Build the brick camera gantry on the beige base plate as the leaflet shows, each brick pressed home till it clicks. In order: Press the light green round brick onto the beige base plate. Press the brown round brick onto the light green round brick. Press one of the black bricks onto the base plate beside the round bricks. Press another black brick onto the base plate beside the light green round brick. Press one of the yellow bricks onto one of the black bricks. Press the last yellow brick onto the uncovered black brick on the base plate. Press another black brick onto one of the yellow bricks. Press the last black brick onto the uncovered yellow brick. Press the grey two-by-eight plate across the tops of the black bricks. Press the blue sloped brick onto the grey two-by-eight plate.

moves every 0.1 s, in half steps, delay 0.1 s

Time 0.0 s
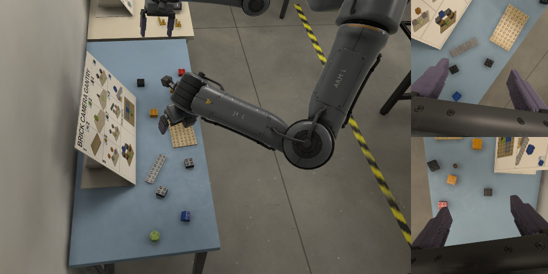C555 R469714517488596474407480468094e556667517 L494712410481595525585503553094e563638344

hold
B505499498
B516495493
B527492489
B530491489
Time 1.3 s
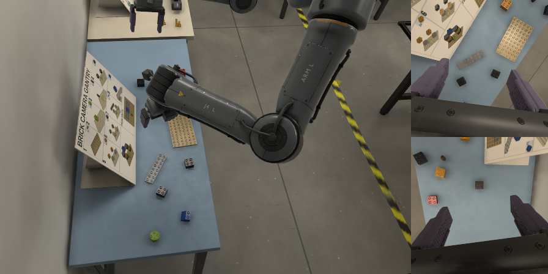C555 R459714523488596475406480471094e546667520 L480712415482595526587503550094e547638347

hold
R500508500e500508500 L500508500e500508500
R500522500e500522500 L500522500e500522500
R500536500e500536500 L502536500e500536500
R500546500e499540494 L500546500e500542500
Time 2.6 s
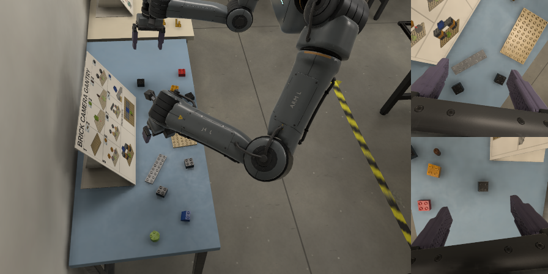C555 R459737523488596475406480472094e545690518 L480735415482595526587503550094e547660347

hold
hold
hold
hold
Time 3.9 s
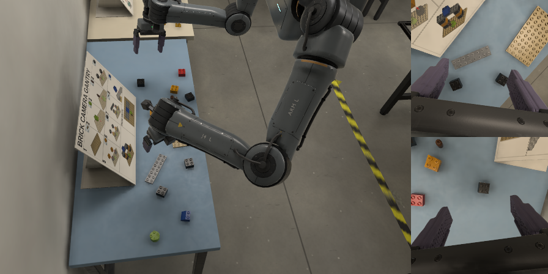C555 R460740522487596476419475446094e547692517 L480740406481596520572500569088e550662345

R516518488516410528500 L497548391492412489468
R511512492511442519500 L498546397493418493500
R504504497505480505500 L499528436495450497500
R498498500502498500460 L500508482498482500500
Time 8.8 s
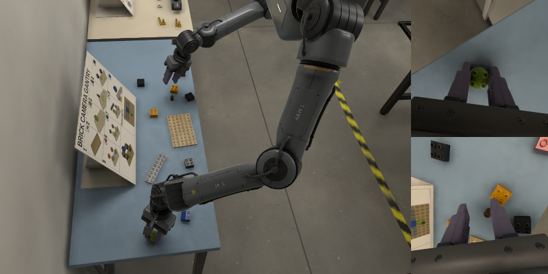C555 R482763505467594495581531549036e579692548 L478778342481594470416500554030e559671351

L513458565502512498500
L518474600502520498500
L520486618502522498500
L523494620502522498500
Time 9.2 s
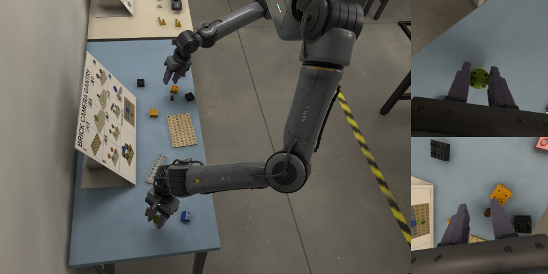C555 R482763505467594495581531549036e579692548 L481769359478594473423500564030e563671350

L520498618502524500500
L520500618502524500500
L520498618502522500500
L520498618500524500500
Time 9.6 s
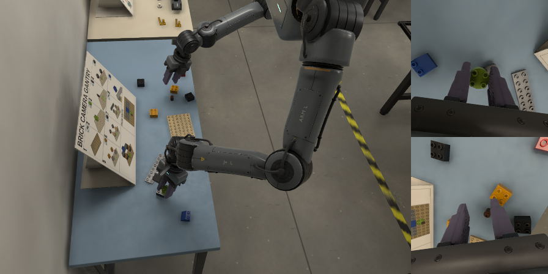C555 R482763505467594495581531549036e579692548 L486769386475594479436500577030e563675354

L521498620500524500500
L521498620500522500500
L520498618500522500500
L520498618500524500500e477520541
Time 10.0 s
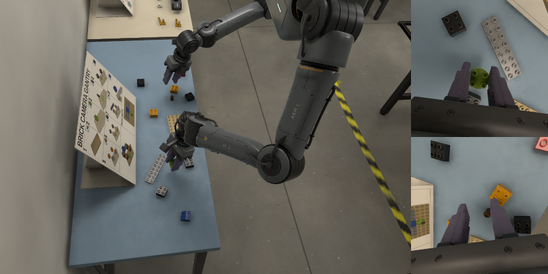C555 R482763505467594495581531549036e579692548 L491768412471594483450500587030e558680362

L520498618500524502500
L522498618500524502500
L520500614500522502500
L517504609500520502500
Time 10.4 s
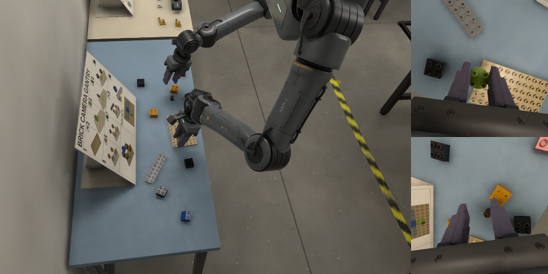C555 R482763505467594495581531549036e579691548 L496768439468594489467500594030e551683373

L513508579500516502500
L508514545500510500500
L505518522
L504518512500502500500
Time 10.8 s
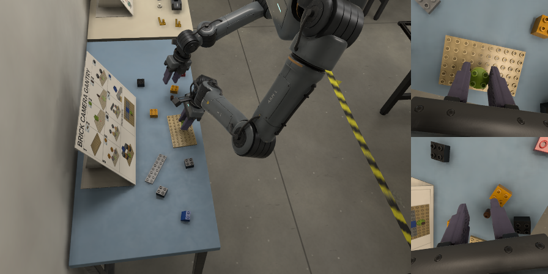C555 R482763505467594495581531549036e579691548 L499770454466594492477500597030e546684381

L501516506
L500512502
hold
hold
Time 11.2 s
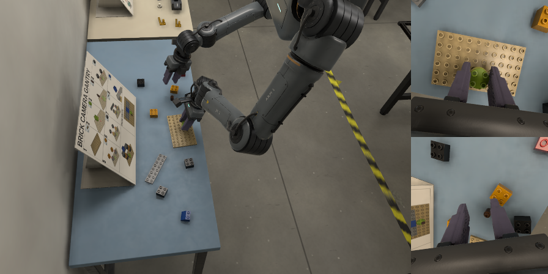C555 R482763505467594495581531549036e579691548 L499773455466594492477500597030e545684382

hold
L500504498
L500510498
L500510500
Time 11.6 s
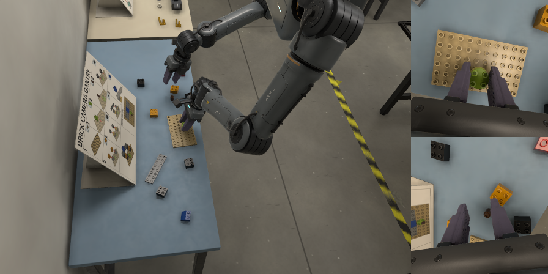C555 R482763505467594495581531549036e579691548 L499774455466594492477500597030e545684382

L500510500
L500510500
L500510500
L500510500
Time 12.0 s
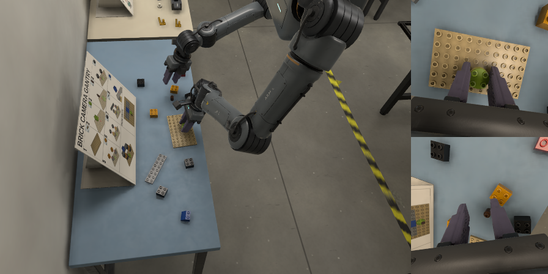C555 R482763505467594495581531549036e579691548 L499776455466594492477500597030e544684383

L502512498
L502514498
L502514498
hold
hold
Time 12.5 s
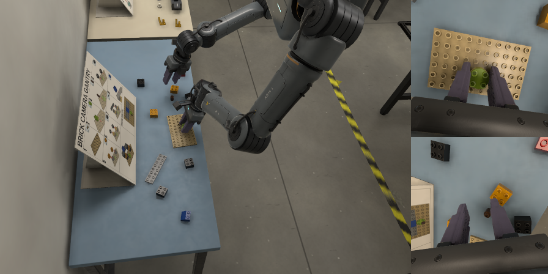C555 R482763505467594495581531549036e579691548 L499777455466594492477500597030e544684383

R501502496506484499500 L502508498500500500514
R501504492510468501500 L500502500500500500512
R501504490512456502500
R502506486514446502500e478496527 L500500500
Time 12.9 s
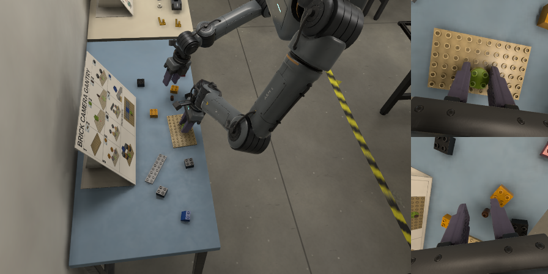C555 R482764503468594494569528567036e575691552 L499777455466594492477500597030e544685383

R502506484517440504500e474494528
R502506484515440504500 L500494498
R502508486515440504500 L501470492
R502508484517440506500 L501446480
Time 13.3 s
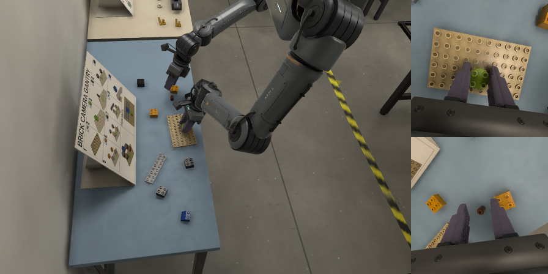C555 R483765500468594491530519594036e568689559 L499774454466594492477500597042e545684382

R501508482517442506500 L506444445500498498500
R502508484515442504500 L511454408500498498506
R502506484515442504500e466490517 L517472387500498498500
R502506484513446506500e468490515 L516488381e548462411
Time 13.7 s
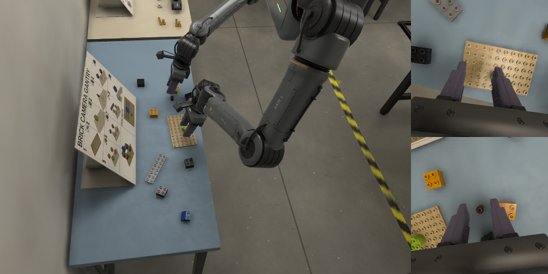C555 R483767496468594489484506599036e559687564 L501764437467594492476500597043e553680365

R503506490511458505500e471492512 L516498381500498498500e545456417
R501504494508470503500e479494509 L515498387
R499502496504484501500 L510498412
R500500498 L506500441502498498500
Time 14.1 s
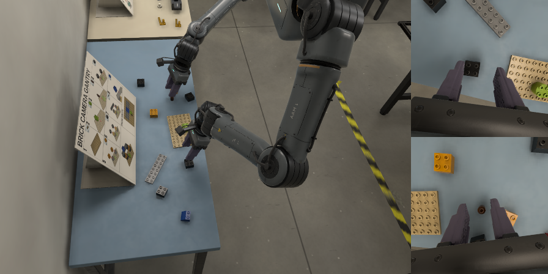C555 R483768494469594487461499592036e554685567 L504763413468594491475500597048e561670349

L504500473
L503500492500500500500
L500500500
hold
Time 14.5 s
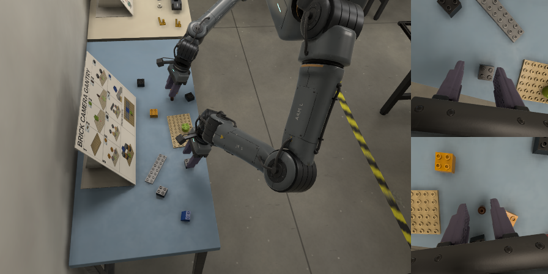C555 R483768495469594487461499592036e554686566 L504763409468594492475500597048e562668346

R500502500
R500512500
R500526500
R500536500
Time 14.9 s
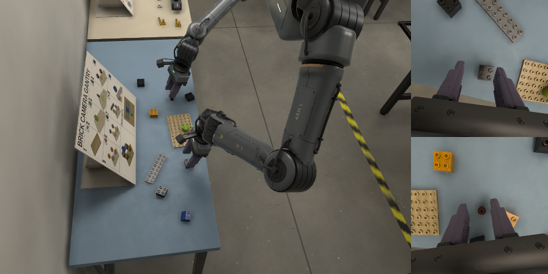C555 R483771495469594487461500592036e553686566 L504763409468594492475500597048e562668346

R500538502498500500500
R500532502
R500524502
R500512500
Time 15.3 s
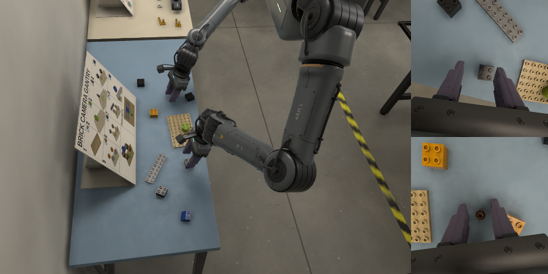C555 R483778495469594487461500592036e552686564 L504763409468594492475500597048e562668346

hold
hold
R500500500500500500471
R500500500
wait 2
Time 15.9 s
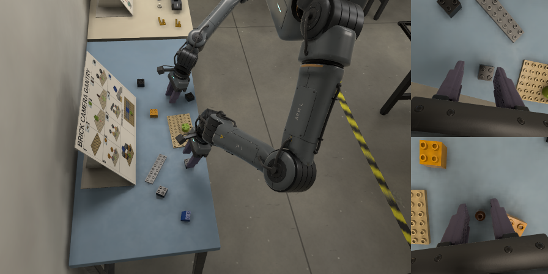C555 R483778495469594487461500592031e552686564 L504763409468594492475500597048e562668346

hold
hold
hold
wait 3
R509486481500492500500
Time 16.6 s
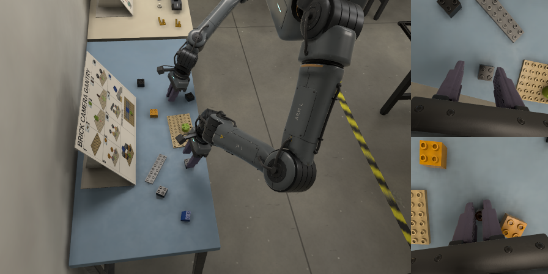C555 R483778495469594487461500592014e552686564 L504763409468594492475500597048e562668346

R520472457502484500500
R531470429502472498500e495508480
R540472408500462498500e492512469
R545474399500460498500e485512462
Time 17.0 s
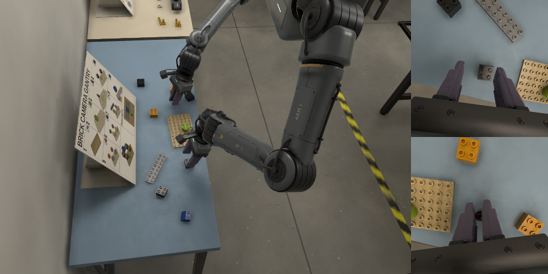C555 R490772480473594481443500582014e551688560 L504763409468594492475500597048e562668346

R547476399500460500500e480512458
R543478401500460500500e480510454
R542480409498462500500e482510454
R531484433498472500500e487506465
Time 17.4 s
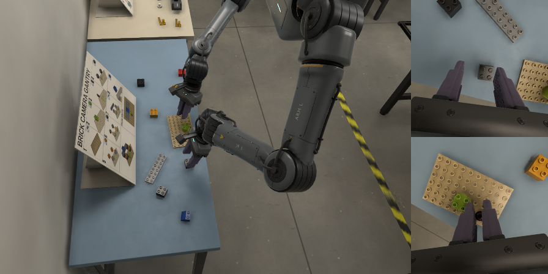C555 R499767458479594474421500561014e546690551 L504763409468594492475500597048e562668346

R519492459498482500500e493504477
R511502478498490500500
R506510487500494500500
R501512496500498500500
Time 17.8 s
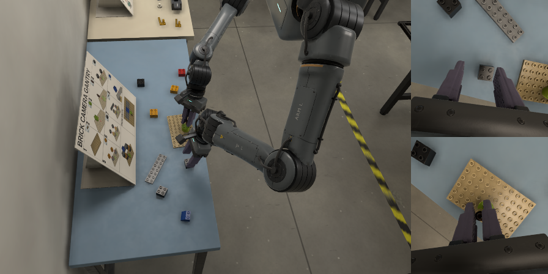C555 R502767452482594471415500553014e545691547 L504763409468594492475500597048e562668347

R500510500
R500506500
hold
hold
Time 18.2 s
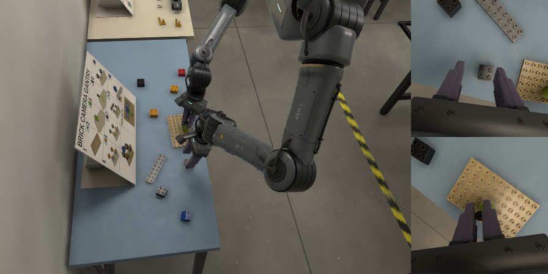C555 R502769452482594471416500554014e544691547 L504763409468594492475500597048e562668346

hold
R500504502
R502508502500498498500
R502510500
R500510500
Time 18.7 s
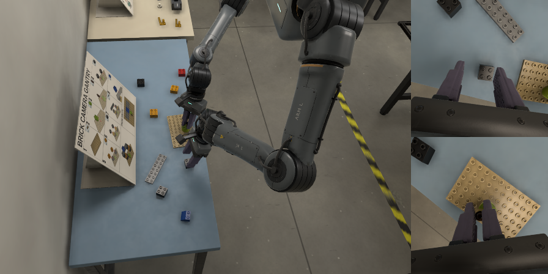C555 R502770452483594471415501553014e544691546 L504763409468594492475500597048e562668346

R500510500
R500510500
R500510500
R500510500
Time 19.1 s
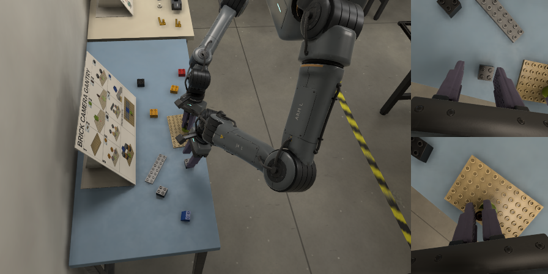C555 R502772452483594471415501553014e544691546 L504763409468594492475500597048e562668346

R500508502
R500510502
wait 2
R500506502500500500514 L499520508
R500502500500500500512 L499540518
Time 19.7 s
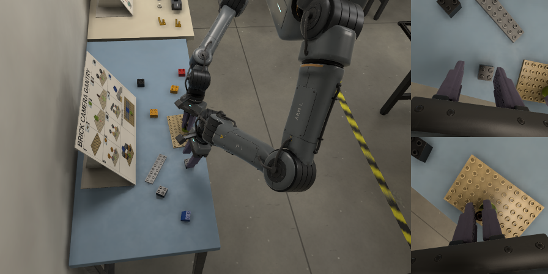C555 R502772452483594471415501553014e544690546 L504764409468594492475500597048e561669347

L497550523
L499550518
R500500500 L500544512500498500500
R500494502500502500500 L499534506500498500472
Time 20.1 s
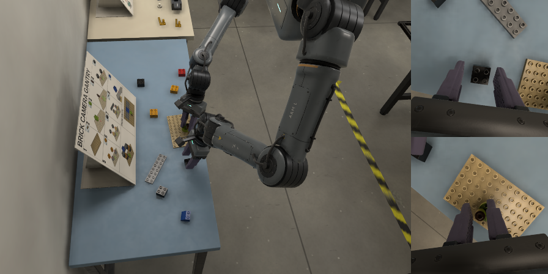C555 R502772452483594471415501553026e543691546 L504775414468594492474500597048e558674353

R500476512502504500500 L500520502500500500500
R500458528502508500500
R499464565502520500500e534494554
R498484599502532498522e544486573
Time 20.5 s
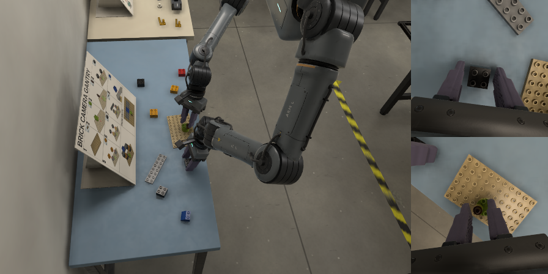C555 R502766457481594472418500557026e547690553 L504778414468594492474500597033e558674355

R500500615502536498500e542478581
R498508615502536500500e537472580
R498512613500534502500e534468574
R498512605500532502500e531468566
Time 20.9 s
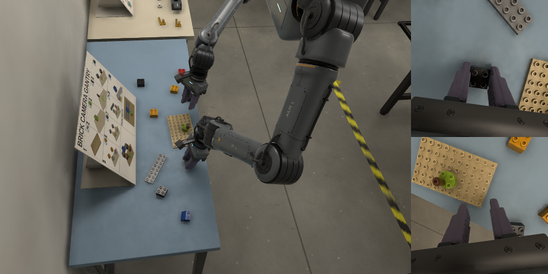C555 R502766482476595479436500577048e556684570 L504778414468595492474500597031e558674355

R499510583500526500500
R499506555500518500500
R500502526
R499502508
